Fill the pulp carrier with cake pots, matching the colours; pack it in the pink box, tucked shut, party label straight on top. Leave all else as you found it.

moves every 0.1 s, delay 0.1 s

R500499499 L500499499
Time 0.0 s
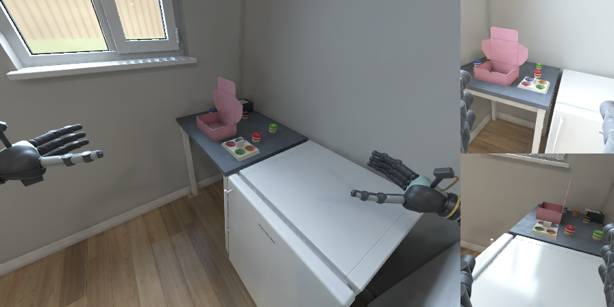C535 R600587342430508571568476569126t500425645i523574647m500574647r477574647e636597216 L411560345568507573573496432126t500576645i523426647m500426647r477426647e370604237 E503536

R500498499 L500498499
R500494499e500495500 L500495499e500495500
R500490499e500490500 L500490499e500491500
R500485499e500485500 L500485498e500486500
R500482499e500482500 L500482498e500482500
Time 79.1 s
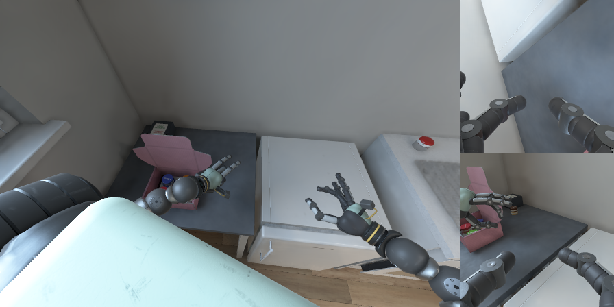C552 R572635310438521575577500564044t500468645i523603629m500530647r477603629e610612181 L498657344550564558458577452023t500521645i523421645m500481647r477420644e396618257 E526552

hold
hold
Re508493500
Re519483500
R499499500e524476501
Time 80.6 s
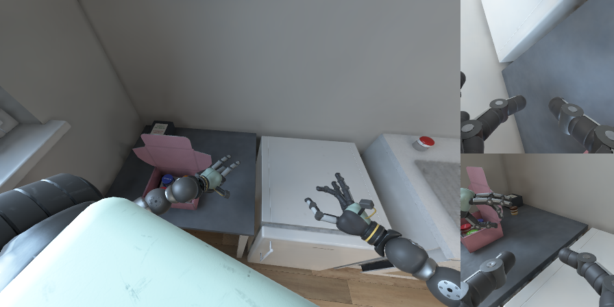C552 R572635310438521575577500564044t500468645i523603629m500530647r477603629e633586187 L498657344550564558458577451023t500521645i523421645m500481647r477420644e396618257 E526552

R499499499500499500500e508487510
Re508487510
Re507488510
R498499499e506489510
Re506488510
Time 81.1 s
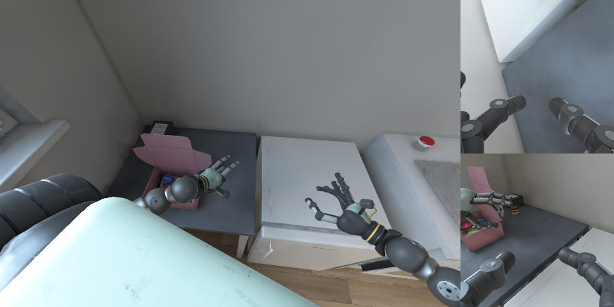C552 R572634309437521575577500564044t500468645i523603629m500530647r477603629e637579192 L498657344550564558458577451023t500521645i523421645m500481647r477420644e396618257 E526552

Re505490509
Re504492508
hold
hold
hold
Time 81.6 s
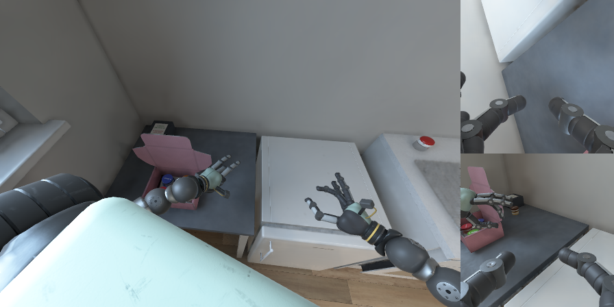C552 R572634309437521575577500564044t500468645i523603629m500530647r477603629e638575195 L498657343550564558458577451023t500521645i523421645m500481647r477420644e395618257 E526552

R499500499
B497502505
B489505519
B479510537
L496499497 B471514552
B465516560
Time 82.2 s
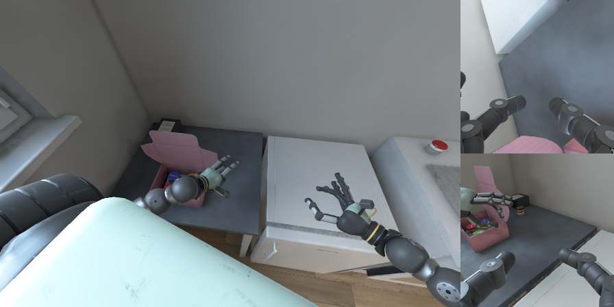C552 R571635309437521575577501564044t500468645i523603629m500530647r477603629e635575196 L497657343550565558457576451023t500521645i523421645m500481647r477420644e391617252 E526552

B463517563
B465516560
B471513551
B480509536
B491505518
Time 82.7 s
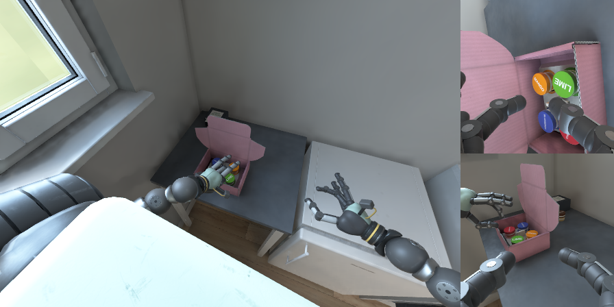C552 R573634310438521575577500564044t500468645i523603629m500530647r477603629e640575197 L499657344551564558458577452023t500521645i523421645m500481647r477420644e396618256 E526552

hold
hold
hold
hold
hold
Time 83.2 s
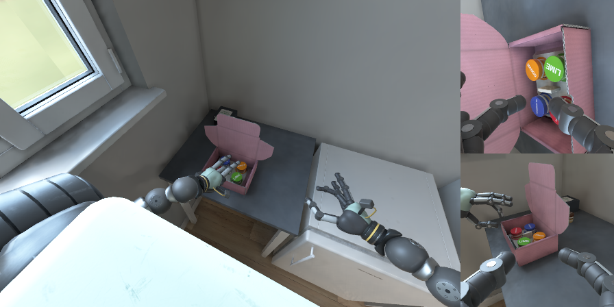C552 R572635309437521575577501564044t500468645i523603629m500530647r477603629e638575195 L498657343550565558458576451023t500521645i523421645m500481647r477420644e395618256 E526552

hold
hold
hold
hold
R491497509505500493500t500499500m500501500 L495499506497496494500i500489494m500499500r500487493
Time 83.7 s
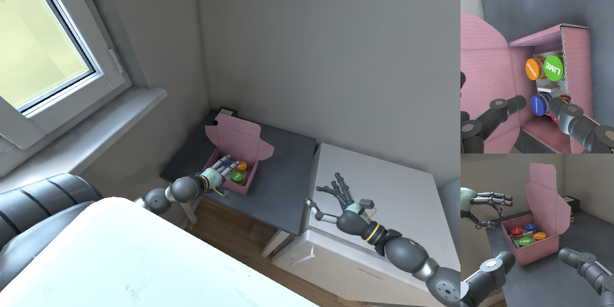C552 R572634309437521575577500564044t500468645i523603629m500530647r477603629e638575196 L498657344550564558458577451023t500521645i523421645m500481647r477420644e396618257 E526552

R482494520512500485500t500496500m500504500 L490498513494491488500t500504500i500479486m500496500r500481488
R473491530517500479500 L484498521491487481500t500507500i500480487m500492500r500482489
R468490537520500474500 L480497528489484476500t500510500i500484488m500490500r500487490
R465489541521500471500 L476496531487482472500r500492494
R465489542521500470500e490520545 L474494532486482471500
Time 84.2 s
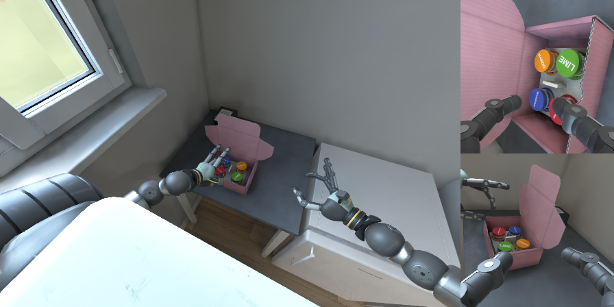C552 R561631324444521580569458559051t500465645i523603629m500533646r477603629e636584210 L492656354557557560494575434037t500528645i523400631m500473647r477400632e394616257 E526552

R465489541521500470500e487518548 L471493532486483470500r500496496
R466489540521500470500e483518548 L469491532485484469500r500497497
R467490539520500470500e480517547 L469491531484485469500
R468490537518501472500e477515545 L469490531484485469500r500498498
R474491530515501477500e479511537 L472491528486486471500
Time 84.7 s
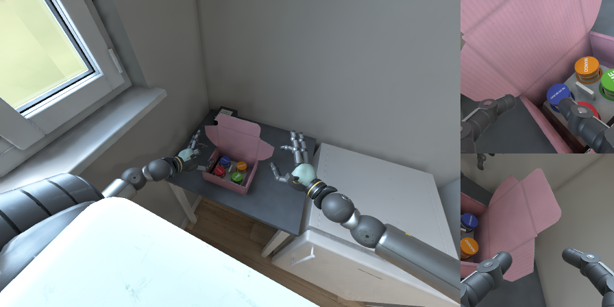C552 R543626347455518587530411534051t500465645i523603629m500534646r477603629e627593235 L477652372566541564550540423043t500531645i523397629m500470647r477400631e395617258 E526552

R481494521511501483500 L476492524487488474500r500496497
R491497509506500490500 L482494517490491479500
R498498501 L488495511493493485500r500497497
L495497505497496493500r500499499
hold
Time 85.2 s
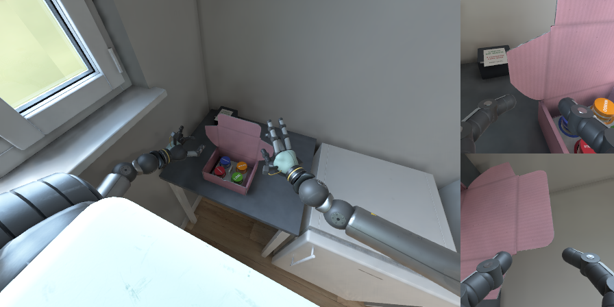C552 R537624355459516590509403522051t500465645i523603629m500534646r477603629e623595242 L467649383567528569571500430043t500531645i523397629m500470647r477397629e400621259 E526552

L500499499500500500500
R500499499
hold
hold
hold
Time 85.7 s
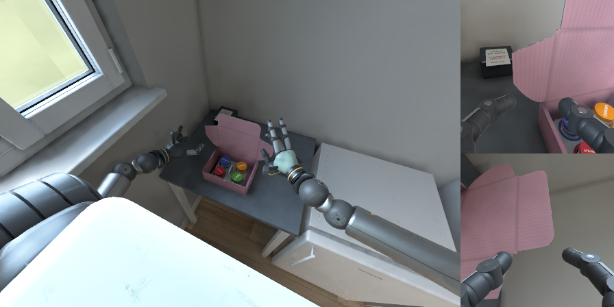C552 R537624355459516590510403522051t500465645i523603629m500534646r477603629e623595242 L466649383567528569571500430043t500531645i523397629m500470647r477397629e400621260 E526552

R501499498 L501499498
L501499498
R501499498 L501499498
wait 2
R496498508499501501500
R492498519497501502500
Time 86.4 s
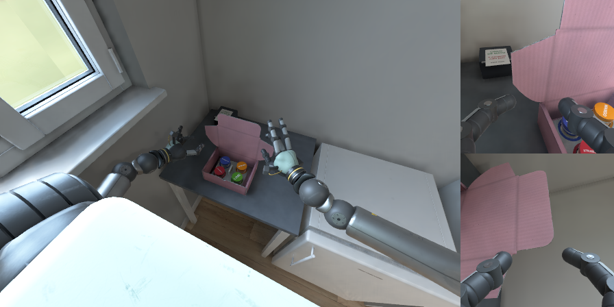C552 R536624356459517590510403523051t500465645i523603629m500534646r477603629e622596243 L467649383567528569571500430043t500531645i523397629m500470647r477397629e400621260 E526552

R489497525496500502500
R489498527495500502500
R489498527495501502500e486494526
R489498526495501502500
R488501525495500502500 L501498498
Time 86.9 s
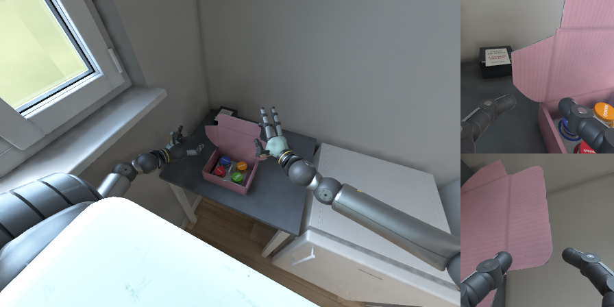C552 R530624371459522588515406531051t500465645i523603629m500534646r477603629e615594256 L467649383567528569571500430043t500531645i523397629m500470647r477397629e400621259 E526552

R490505524496500501500
R492510518
R495514512
R497513505504500499500
R498507500508500497500
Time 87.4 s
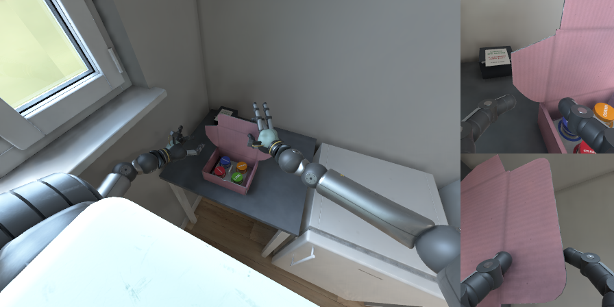C552 R526629381459524588515406532051t500465645i523603629m500534646r477603629e607596262 L467649383567528569571500430043t500531645i523397629m500470647r477397629e400621259 E526552

R498503496511501495500
R498502495514501494500e492509499
R498502494515500494500
R499502494516500493500
R499503494516500493500
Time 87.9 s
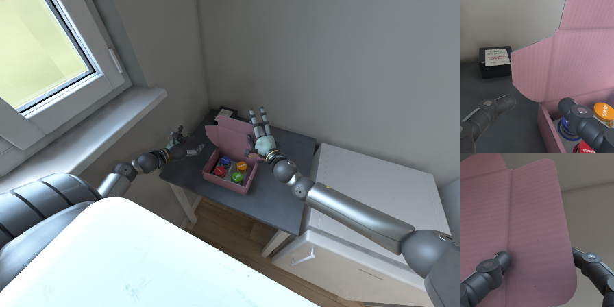C552 R525631379461506592504400509053t500464645i523603629m500535647r477603629e603602261 L467649383567528569571500430043t500531645i523397629m500470647r477397629e400621260 E526552

R499503494516501493500
R499503495516501493500m500498500
R499504495516500493500
R499504495516500493500t500499501m500497500
R500505495516501493500e481510503
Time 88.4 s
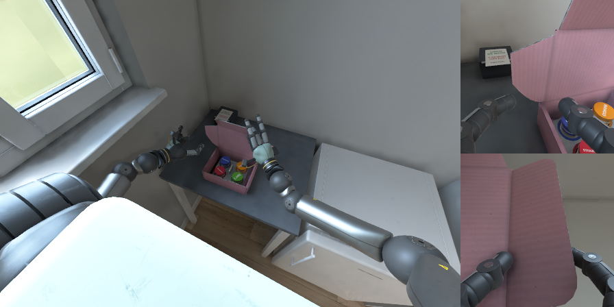C552 R524632377460486591492402481053t500465644i523603629m500536647r477603629e596608261 L467649383567528569571500430043t500531645i523397629m500470647r477397629e400621260 E526552

R500505495516501493500m500496499
R500505496516501492500
R500505496516501492500m500496499
R500506495515500493500t500497501m500496499
R500509496509500496500
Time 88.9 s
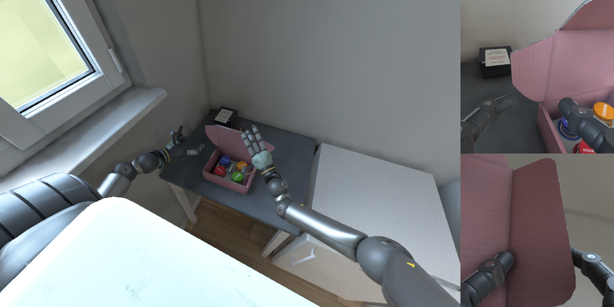C552 R523635374457467584479413455051t500466645i523603629m500535647r477603629e585614262 L467648383567528569571500430043t500531645i523397629m500470647r477397629e400621260 E526552

R501512496
R501512497t500496500
R501510497t500498500m500493499
R500512496497500501500t500500499m500491499
R499516493494500503500m500490499
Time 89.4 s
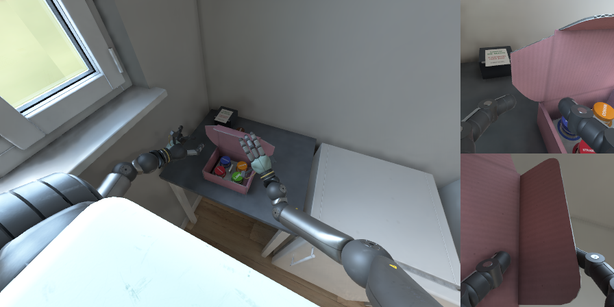C552 R522640373457466583478414454057t500463646i523603629m500538647r477603629e580617260 L467648383567528569571500430043t500531645i523397629m500470647r477397629e400621260 E526552

R498518492490500505500t500501499m500490499
R498518492487500506500t500501500m500491499
R498519492484500507500m500490499e514498495
R498520494481500508500
R500519497480500508500m500490499
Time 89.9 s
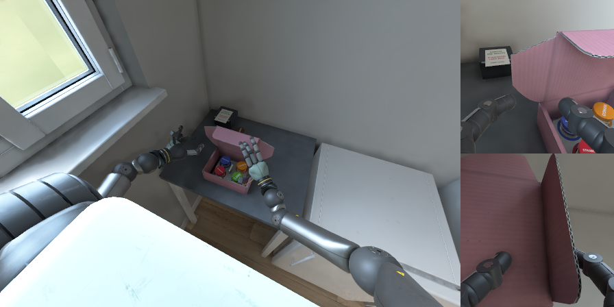C552 R521650370460482590489404476053t500464645i523603629m500535646r477603629e585618257 L467649383567528569571500430043t500531645i523397629m500470647r477397629e400621260 E526552

R501517499482500508500m500490499
R502515501483500508500
R502513502484499507500
R503510503488499505500
R503508503491500503500
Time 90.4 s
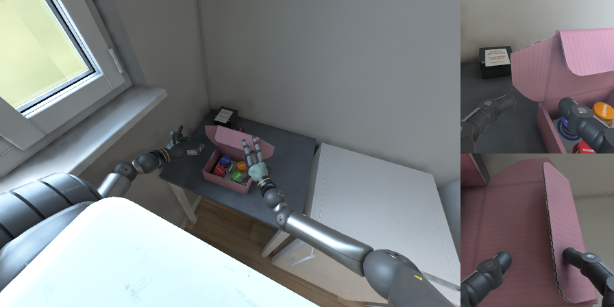C552 R521657371461502592502400503051t500464645i523603629m500533647r477603629e591616255 L467649383567528569571500430043t500531645i523397629m500470647r477397629e400621260 E526552

hold
R502501500498500501500
R501500499m500494499
Rm500495499
R502500497t500502500m500496500
R506499487t500501500m500497500
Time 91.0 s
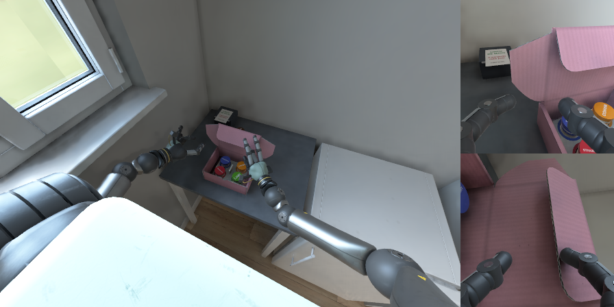C552 R522659371461505592504400507049t500464645i523603629m500531646r477603629e591616255 L467649383567528569571500430043t500531645i523397629m500470647r477397629e400621260 E526552

R512498474t500506499i500498502m500492499r500498502e521497487
R518496460i500495504m500491498r500495504e531495478
R521494453499500502500t500507499i500494505m500491498r500494505e534495471
R520493452495502506500t500500501i500501499m500504501r500501499e532495468
R516492459491504511500
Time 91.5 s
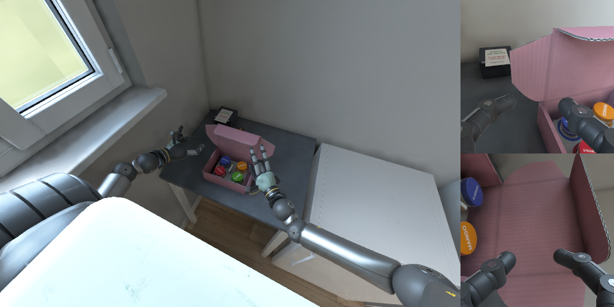C552 R529657353462507592506401510035t500470644i523598633m500523645r477598633e607613242 L467649383567528569571500430043t500531645i523397629m500470647r477397629e400621259 E526552

R510493477488509520500
R505494493485514528500t500499500
R503494501485517531500i500501499r500501499
R505493503486518532500e487513492
R506493502486518532500
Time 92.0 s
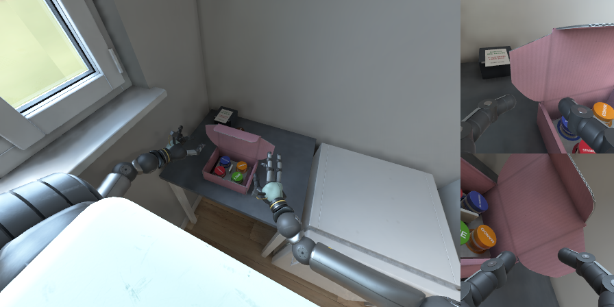C552 R534654346478517596552419526043t500468645i523602629m500529647r477602629e606618233 L467649383567528569571500430043t500531645i523397629m500470647r477397629e400621260 E526552

R506492501487519532500
R506492501488519532500
R506492502489520531500e480513497
R506492502490520530500e478512500
R506493502491519528500e477512499
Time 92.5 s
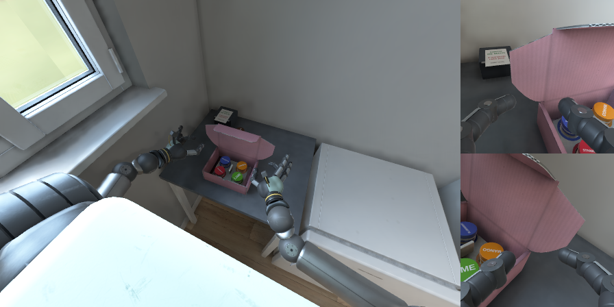C552 R537651347499531595594469512043t500468645i523602629m500529647r477602629e596625230 L467649383567528569571500430043t500531645i523397629m500470647r477397629e400621260 E526552

R505495501494516523500e480510499
R503496500496512516500
R502497499498506508500
hold
R501499499500500500500
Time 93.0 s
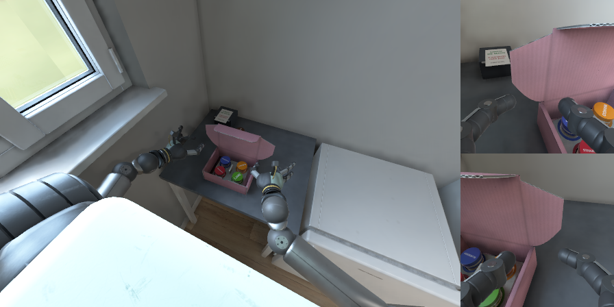C552 R540649348508541591600500491043t500468645i523602629m500529647r477602629e589629229 L467649383567528569571500430043t500531645i523397629m500470647r477397629e400621260 E526552

hold
R501499500 L501499500
R505502508500499500500 L504501508
R509504517500497500500 L507502517500501500500
R512505522500497500500 L510502523
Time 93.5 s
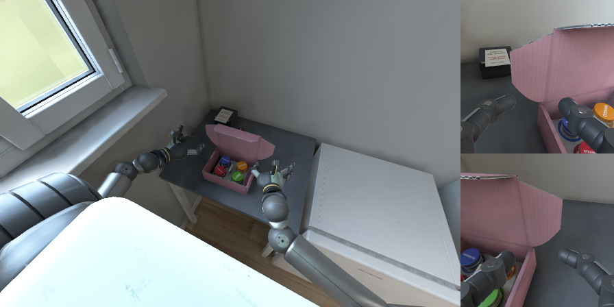C552 R541650351507541591600500492043t500468645i523602629m500529647r477602629e591628231 L468649386567528569571500430043t500531645i523397629m500470647r477397629e401622265 E526552

R513505523500497500500e509493510 L511503524500502500500
R513505522500496500500 L510503523
R512505522500496500500 L510502522500502500500
R508504522500495500500 L513501520500503500500
R503502523500494500500 L517501517500504500500
